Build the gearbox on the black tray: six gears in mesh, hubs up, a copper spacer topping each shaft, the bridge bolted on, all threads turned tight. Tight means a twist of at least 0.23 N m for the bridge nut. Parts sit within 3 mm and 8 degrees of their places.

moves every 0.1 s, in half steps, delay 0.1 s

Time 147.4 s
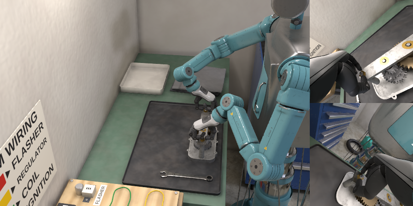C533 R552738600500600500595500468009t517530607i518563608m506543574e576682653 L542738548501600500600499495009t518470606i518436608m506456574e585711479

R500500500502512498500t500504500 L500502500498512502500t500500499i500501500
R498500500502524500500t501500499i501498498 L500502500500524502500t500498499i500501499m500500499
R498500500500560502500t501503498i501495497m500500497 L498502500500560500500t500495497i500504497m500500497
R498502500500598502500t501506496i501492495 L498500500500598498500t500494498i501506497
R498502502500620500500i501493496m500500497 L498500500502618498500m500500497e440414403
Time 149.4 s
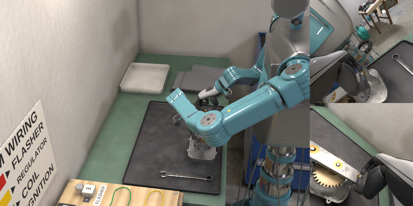C533 R552738601499600500408500538005t518532606i518560608m506545563e623714642 L542738549500600501401500512005t518468607i518440607m507455563e542677492

Li501505498
R500500500500500500500
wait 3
Rt499503499i501495497
R498500500500498500500t500501500i501497499 L502498500500498500500t500497498i500502499
R498500502500496500500t500499500i500501500 L502496500500494500500t500501500i500499500
R498500502500488500500 L500498500500488500500
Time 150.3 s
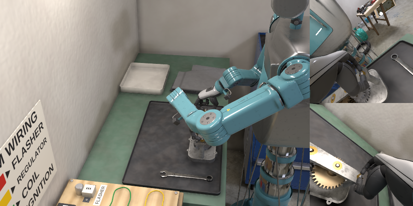C533 R552738601500600500407500538005t518532606i518560608m506545563e623714642 L542738549500600501401500511005t518468607i518440607m507455563e542677491

R498502500500474500500t500498500i499503500 L500500500500474500500t500502500i500498500
R498502500500436498500t500498500 L500502500498436500500t500503500i500497500
R498502500500400498500t500497500i500503500 L498502500498400500500
R500500498500380500500t500497500i500502500e476424628 L498500500500380500500e540508400
R500498498498376500500 L498500500500376500500i500499500m500501503
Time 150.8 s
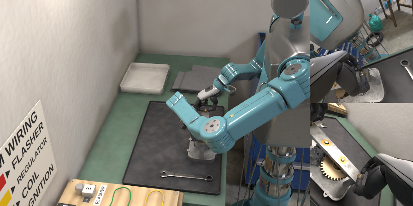C533 R551739601501600501401501485011t518529606i518564608m506545563e621705662 L542738549500600500409500458010t518471607i518437607m507455563e548680477

R500498500498378498500t499500500i500501500m500500502 L498500498500378500500m500500506
R500498500498380498500m500499506 L498502498502382500500m500500506
R500500500498384498500t500502500m500498507 L500500500502384502500m500500506e571528436
R498500498498386498500t500501500m500499507e430466500 L500500500502386502500i499499500m500501505e589562461
R500498498498384498500i500500499m500500505 L500500500500386500500e591572483
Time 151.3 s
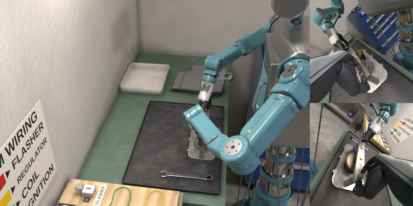C533 R552739601501600502465502406010t518529606i518565608m506543569e605688674 L542738549500600499492499400011t518471607i518436607m507456571e565686458

R502498496498382498500m500500504 L498502498500384500500m500500502
R502498498498380498500m500500502 L498502498500380502500
R502500498500378500500 L498500498498376502500
R502500498500376500500 L498500498498374502500
R502500498502376500500 L500500498498374502500
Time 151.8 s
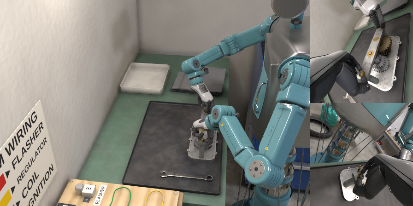C533 R552738600500600500565500424010t518529606i518565607m506543574e584685661 L542739549501600500583499444011t518471607i517435608m507456574e584705468

R500500500502406498500 L502500498498404502500
R500500500502452500500m500500501 L502498500498452502500
hold
hold
hold
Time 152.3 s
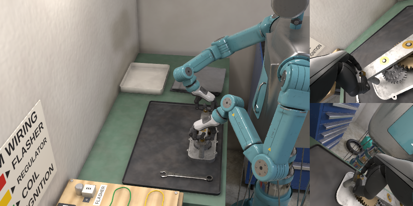C533 R552738600500600501595500468010t518529606i518565607m506543574e576683653 L542738548500600500600500495011t518471607i517435608m507456574e590712481

R500500500500502500500t500503500i500497500 L500502500498502498500t500496500i501503500
R500500500500506500500t500505500i500495500 L500502500498506498500t500495500i501505500
R500500502500514500500 L500500500498512500500
R500500500500526500500t500501500i500499500 L500500500500526500500t500499500i500501500
R500502500500562500500t500500499i500499499m500500499 L498500502500564500500t500500499i500502499
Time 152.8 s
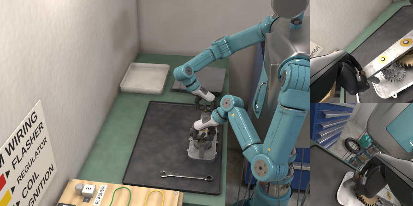C533 R552738600500600501591500459005t517532607i518561608m506543574e578683655 L542739548501600499599499485006t518468607i518438608m507456574e589711479

R498502500500600500500t501503498i501496498m500500497 L498500500500600500500t500497497i501505497m500500497e448438402
R498502502500620500500 L500500500502620500500t500494496i501507496
R498502502498624500500t501506498i501494498m500500497 L500500500502624498500i501506497m500500497
R500502502498620500500i501493497m500500497e590506565 L500500500502620498500t500492497i501507497m500500497
R500502504498616500500t500507497i501492497m500500497 L500500500502614498500m500500497
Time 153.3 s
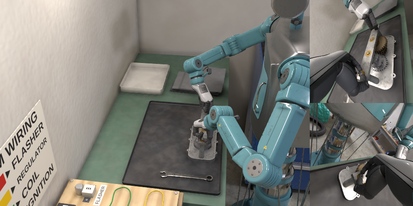C533 R552738600500600501516501401005t518532606i518561608m506543570e597687670 L542739549500600498541499409005t518468606i518439607m507456570e573693458

R500502502500614500500m500500497 L500500500502612498500m500500497
R500502502500614500500m500500497e585536507 L500500502502614498500t501493497m500500497
R502502502500616502500 L500500502502616500500e440486555
R502502502500620502500m500500497e579570455 L500500502502620500500m500500497
R502502500500624502500 L502500502502624498500
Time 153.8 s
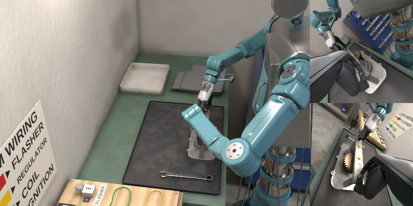C533 R552738601501600501424501435004t518533606i518561608m506543566e617696671 L542739549499600500444499417005t518467606i518439607m507456565e556685467

R500502500500626502500 L502498502500626498500
R500502500500626502500m500501498 L502498502500628498500m500499498
R500502502500626502500 L504500502500626500500
R500502502500596502500 L502500500500596500500
R500502500502548500500t500506498m500501499 L502498500500548498500
